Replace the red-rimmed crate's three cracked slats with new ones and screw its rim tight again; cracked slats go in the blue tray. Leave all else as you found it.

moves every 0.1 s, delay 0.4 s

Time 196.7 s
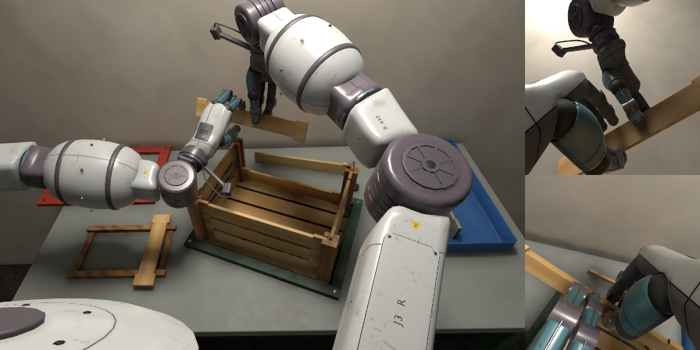C544 R490622432485591460531542585002t522545653i530568654m506568654e549587335 L475621431532542585485591460040t521474653i529414655m505413655e340605367

R525498487510500496500 L461502504478509511500
R522497488510500497500 L462502506478510511500e461490459
R518498490508500497500 L463503508479509510500e470494466
R513499493506501498500 L463504509481509510500
R509500496504501499500 L464506509482510510500
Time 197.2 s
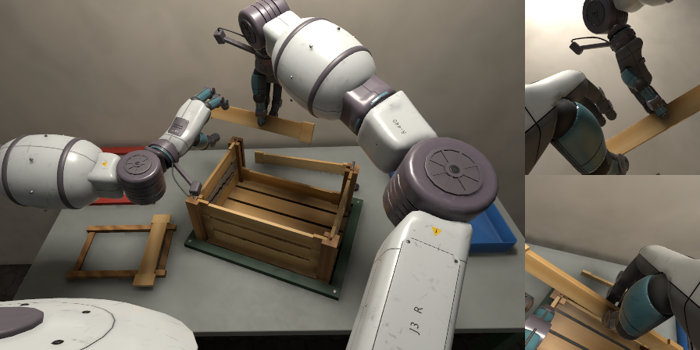C544 R495622430488594468533535588002t522545653i530568654m506568654e557586331 L463618421531559575474581447060t521482653i529402655m505402655e324598355

R511499495504500498500 L462507509484511510500
R514499492506500497500 L460509509485512510500
R518499490507500497500e522495482 L458511509485513511500e494499491
R518499491507500498500 L455513509486515511500e495503493
R517498492507500498500 L452516509488517512500e496507496
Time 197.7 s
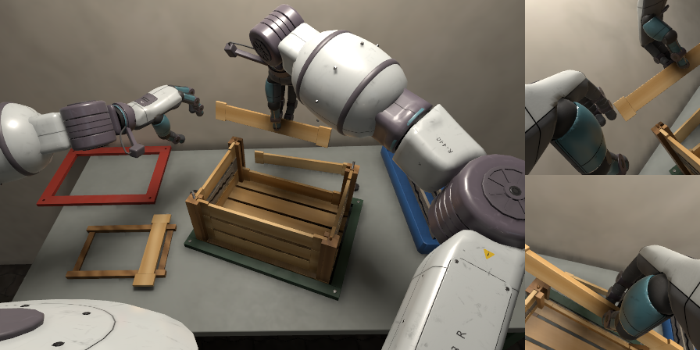C544 R503622426492598480535521591002t522545653i530568654m506568654e570586323 L445621424527584547452554431060t521482653i529402655m505402655e309594339

R514503493505501498500 L449519509490519511500e498506498
R510500495505500498500 L450519509491520511500e501502502
R508510495503500498500 L452519508491519510500e503502505
R508514496503500499500 L458517507492517509500
R505516498502500499500 L469513505494512507500
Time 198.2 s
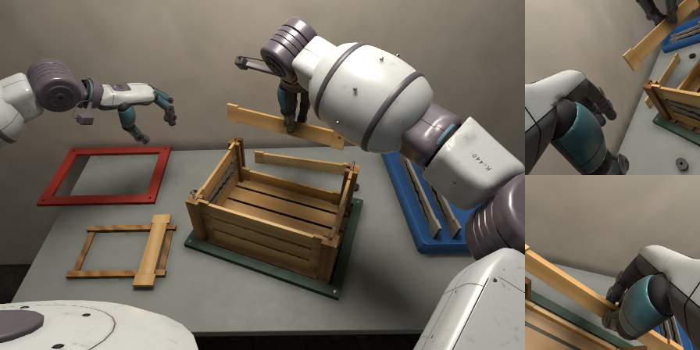C544 R511621422497600492536509593002t522545653i530568654m506568654e580586315 L423627428517597519428525436060t521482653i529402655m505402655e304595333

R502514499 L480509503496508506500
R500507500 L490505501498504504500
hold
hold
hold
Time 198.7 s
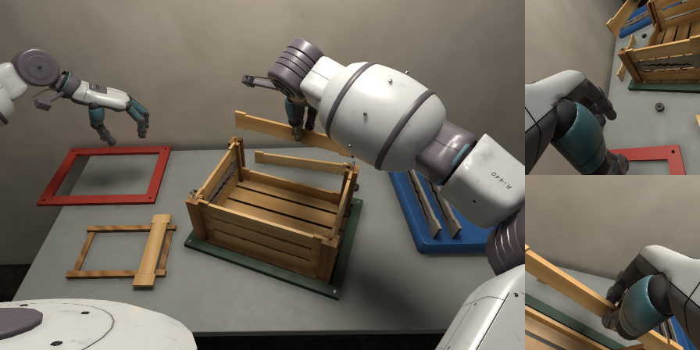C544 R516626419501600499536500593002t522545653i530568654m506568654e585588310 L397636432504600502408504462060t521482653i529402655m505402655e305596335

R500505499501499499500
R500510498501498497500e503502498
R500514498501497497500e503501498
R500512499501497497500
R500511499501498498500
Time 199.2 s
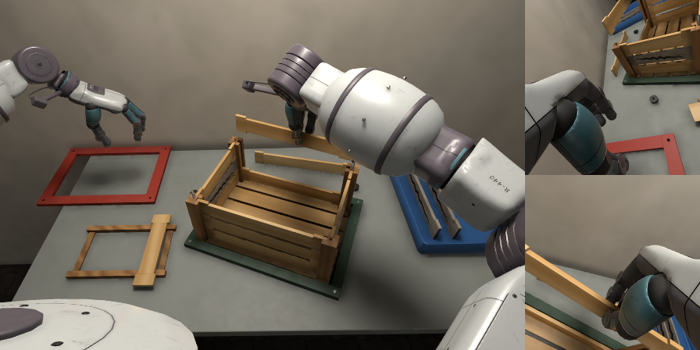C544 R516628419501600500536500593002t522545653i530568654m506568654e585589310 L394637433500600500406500465060t521482653i529402655m505402655e306596336

R500508499
R501505501500501499500
R501502502
R500501502500502500500
R500502502
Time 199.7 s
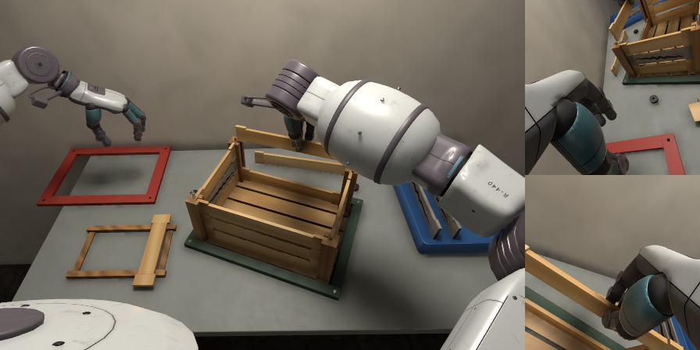C544 R517634419506600501532497595002t522545653i530568654m506568654e586590310 L395638433500600500406500465060t521482653i529402655m505402655e306596336

R498503500
R497505498
R497505498500499501500
R499504500
R501502501501499501500
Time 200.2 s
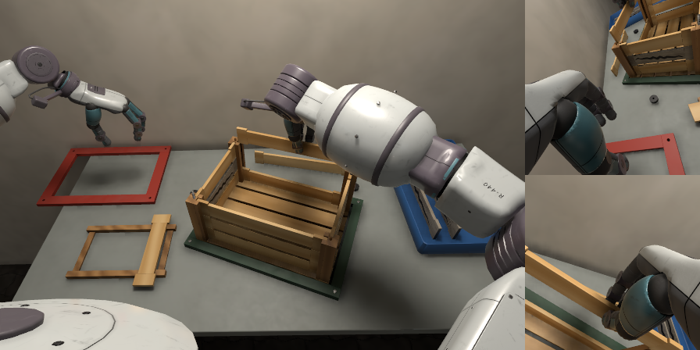C544 R517635419507600501534496594002t522545653i530568654m506568655e586591310 L395638433500600500406500465060t521482653i529402655m505402655e306596336

R501502502501499501500
R502501503500498501500
R501501503500498501500
R501502501
R501503499501500501500
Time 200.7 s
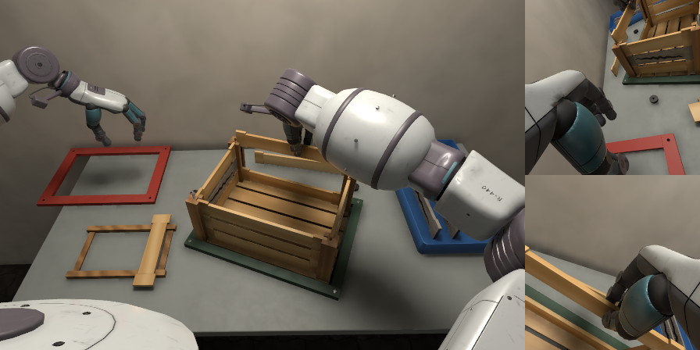C544 R516637419505600502533496594002t522545653i530568654m506567654e586593310 L395638433500600500406500465060t521482653i529402655m505402655e306596336

R501503498501501501500
R500503498500502501500
R500502499500501501500
hold
hold
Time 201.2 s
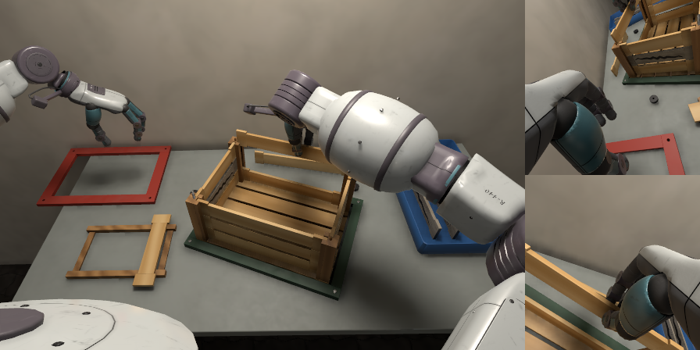C544 R517638420504600503531496595002t522545653i530568654m506567654e587594310 L394638433500600500406500465060t521482653i529402655m505402655e306596336

hold
R500505499
R500511499
R500520500e501506500
R499526500501500500500
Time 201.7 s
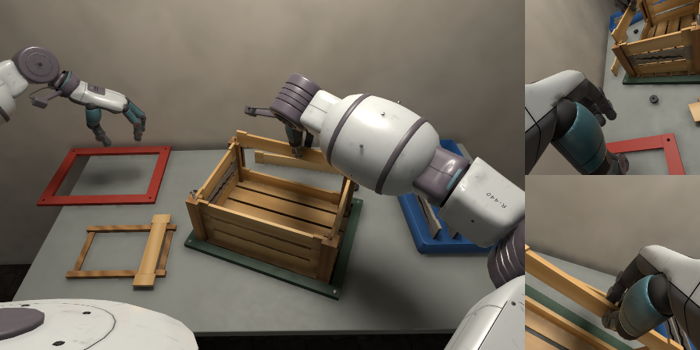C544 R517639419503600503532496595002t522545653i530568654m506568655e588595309 L395638433500600500406500465060t521482653i529402655m505402655e306596336

R499529499
R500530499501500499500
R500527500
R500524499501500500500e501510500
R500517499
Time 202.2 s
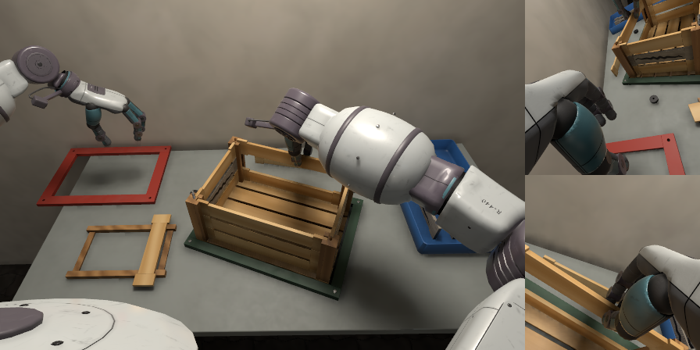C544 R516648419503600504532495595002t522545653i530568654m506568655e588598309 L395638433500600500406500465060t521482653i529402655m505402655e306596336

R500510499
R499505500
hold
R500500500
hold
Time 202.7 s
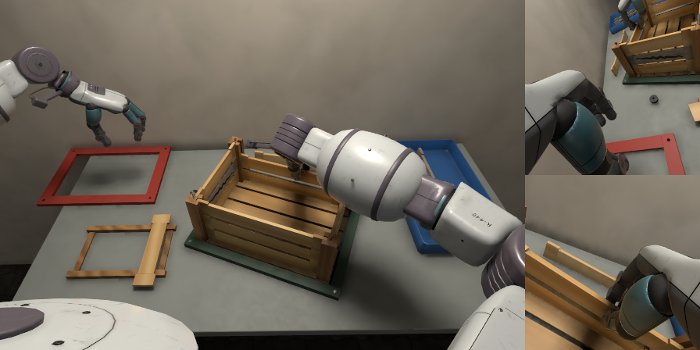C544 R517660419504600505532494594002t522545653i530568654m506568655e589604309 L395638433500600500406500465060t521482653i529402655m505402655e306596336

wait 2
R500500500t501509498i499494498m500496499
R500501500t500501500i500499500m500499500
Rt500499500i500501500m500501500
R500499500
R500494500t500500499i500501499m500501499
R500487500t500499500i500501500m500501500
R500478500t500495500i500505500m500506500
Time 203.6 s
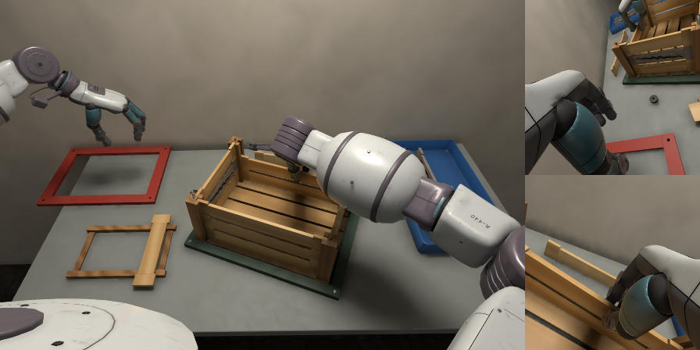C544 R517661419504600505532494594004t522544653i530569655m505568655e589605309 L395638433500600500406500465060t521482653i529402655m505402655e306596336

R500473502t500490500i500510500m500511500e498486501
R501475509t500489500i500512500m500513500e495484503
R502481518499499500500t500490500i500511500m500511500
R504489532498497501500t500495500
R506499542498496502500t500499500
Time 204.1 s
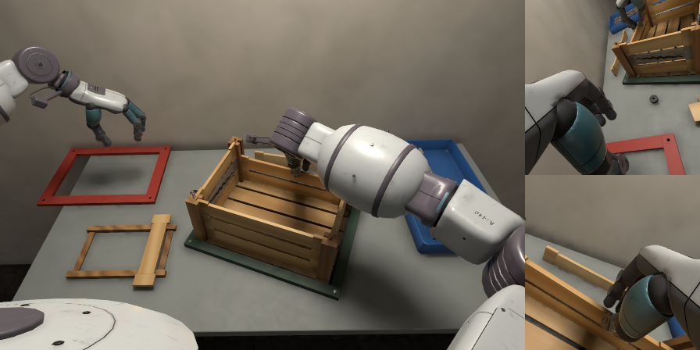C544 R517654419504600505532494594012t522540653i530573654m506572655e589603309 L395638433500600500406500465060t521482653i529402655m505402655e306596336

R507502550498496502500e478504520
R507505551498496501500e474503522
R506508544499497501500e475507521
R505515533500497501500e481511516
R503522519
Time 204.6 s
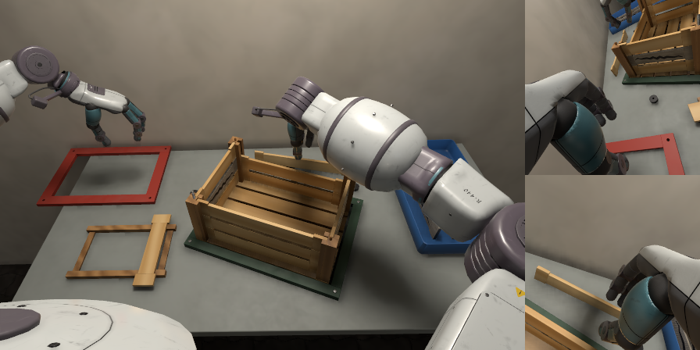C544 R519648434502600502528497596035t522530653i530585654m505585655e583600314 L395638433500600500406500465060t521482653i529402655m505402655e306595336

R502528509
R501534502
R500535500e502516499
R500529499e501511500
R500519500
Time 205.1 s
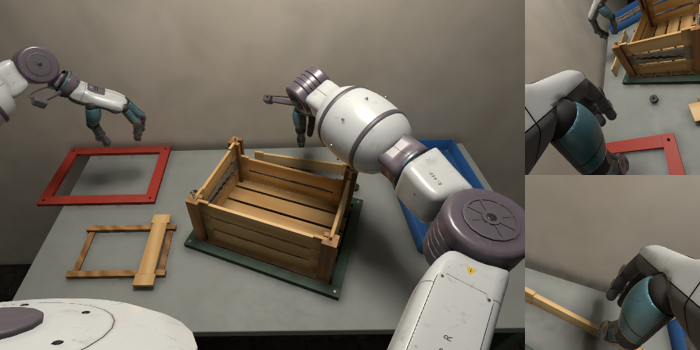C544 R522655451500600499524501597034t522530653i530585654m505586655e573603324 L395638433500600500406500465060t521482653i529402655m505402655e306596336

R500509500500500500500
hold
hold
hold
R500504500t499503500i500498500m500496499
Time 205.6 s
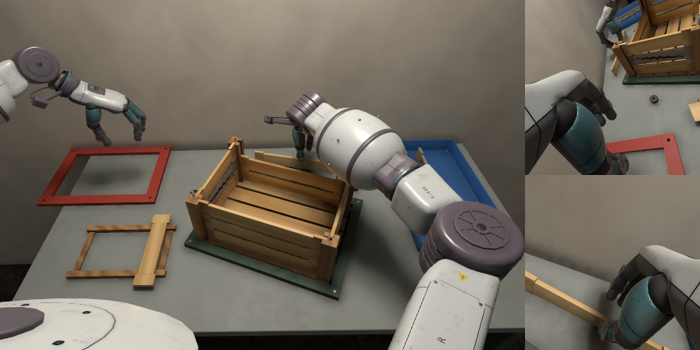C544 R522669451500600500524500597034t522530653i530585654m505586655e573611324 L395638433500600500406500465060t521482653i529402655m505402655e306596336

R500509499t499505500i500496500m500494499
R500516499m500495500
R500519499500499500500t500504500i500496500m500496500
R499517500t500503500i500496500m500496500
R499513500t500503500i500496500m500495500
Rt500503500i500496500m500496500
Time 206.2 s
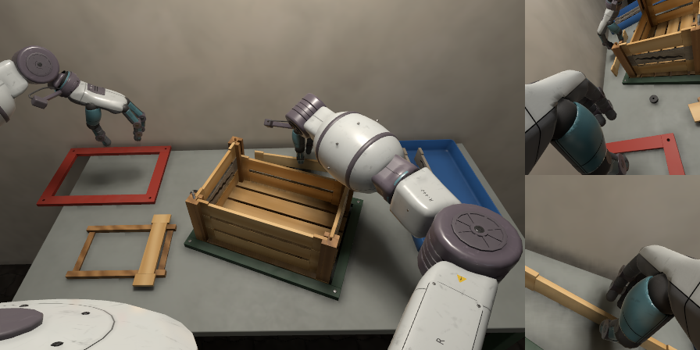C544 R522672451500600500524500597028t521534653i530583654m505581654e573612324 L395638433500600500406500465060t521482653i529402655m505402655e306596336

R500502499t500504500i500496500m500496500
Rt500504500i500496500m500495500
Rt500504500i500496500
Rt500504500i500496500m500495500
Rt500504500i500496500m500495500
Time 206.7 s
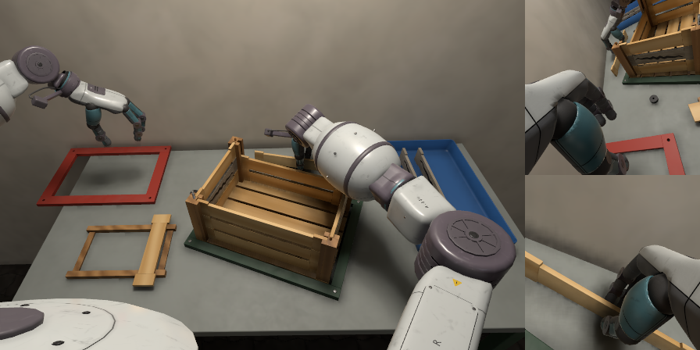C544 R522678451500600500523500597017t521538653i530577654m506575654e573617324 L395638433500600500406500465060t521482653i529402655m505402655e306596336

Rt500504500i500495500m500495500
Rt500499500i500495500m500501500
Ri500495500
R500500500t500505499i500498499m501497499
R500495500t501513496i499496497m501494498
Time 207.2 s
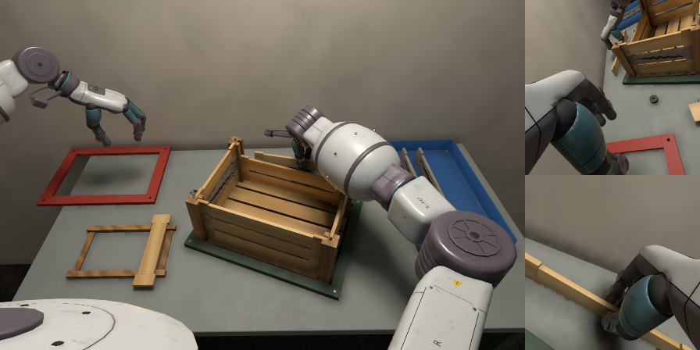C544 R522678451500600500523500597006t521543653i530571655m505569655e573616324 L395638433500600500406500465060t521482653i529402655m505402655e306596336

R500487500t502520494i499492496m501492497e500490501
R500474501t502519494i499490496m500493497e501484499
R500464501i500489496e501481499
R500455500e500479500
R500451499e500476499
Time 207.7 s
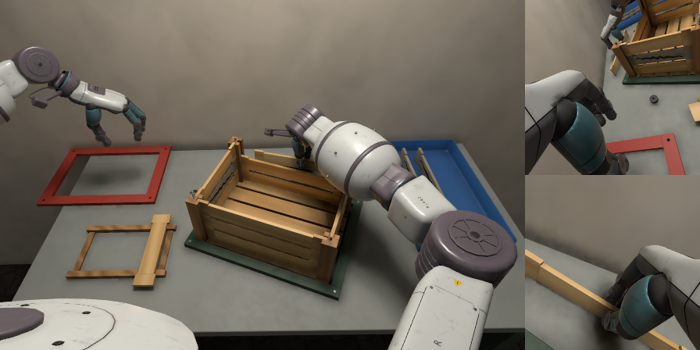C544 R522677451500600500523500597003t522544653i530569654m506568655e573616324 L395638433500600500406500465060t521482653i529402655m505402655e306596336

R498448495e501474498
R496450489500501499500e502475497
R493453480500503499500e505475494
R490457474500504500500e507475492
R490466472500504500500e508480491
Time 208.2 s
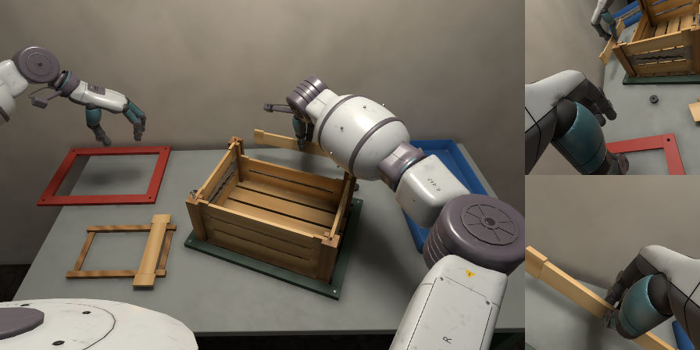C544 R522656451500600500523500597002t522545653i530569654m506568655e573606324 L395637433500600500406500465060t521482653i529402655m505402655e306596336

R491476474499504500500e507486492
R492481479499503500500e506487492
R493486480499503500500e504490495
R491482476499503500500e505487493
R489483469499504499500e505488493
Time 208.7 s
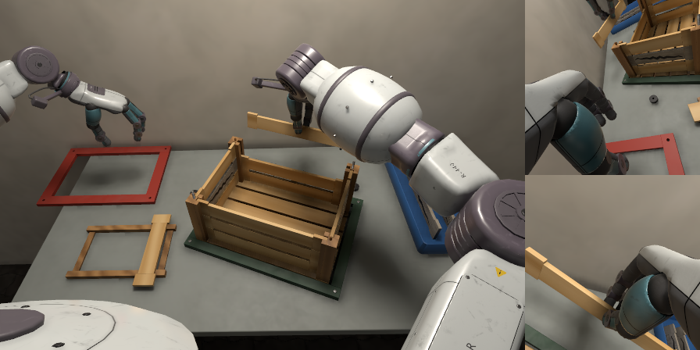C544 R518636440501600501528499596002t522545653i530569654m506568655e576594320 L394638433500600500406500465060t521482653i529402655m505402655e306596336

R490485472500504499500e505486492
R492495478499503500500
R496505488t500516495m501492497
R498510496
R500509500
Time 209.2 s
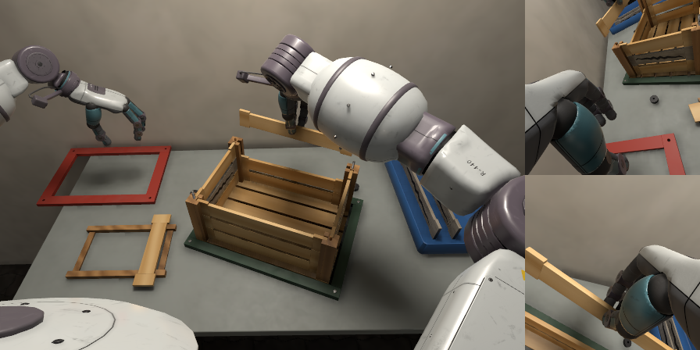C544 R512625426502600501534499594002t522545653i530569654m506568655e580587316 L395637433500600500406500465060t521482653i529402655m505402655e306596336

hold
hold
hold
R500495500500500499500
R500492500500499498500
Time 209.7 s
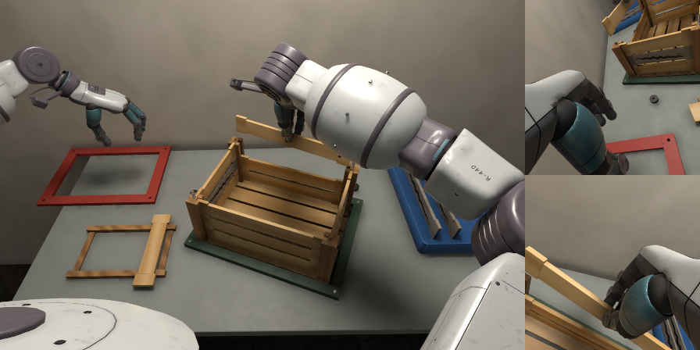C544 R510628422501600500536500593002t522545653i530568654m506567655e581587314 L395638433500600500406500465060t521482653i529402655m505402655e306596336

R499493500501496496500
R499499500501495494500
R499506499501496495500
R500511499500498497500
R501513499499499498500
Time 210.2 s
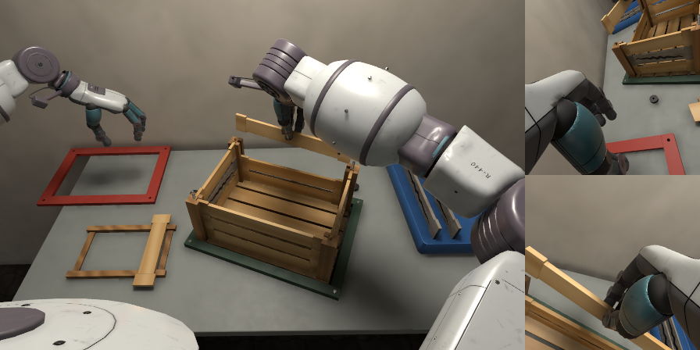C544 R510626422503600500535499594002t522545653i530568654m506567655e581586314 L395638433500600500406500465060t521482653i529402655m505402655e306596336

R501513499
R500511499500500499500e500500500
R500508500e499500501
R500504501500501499500
R501503502
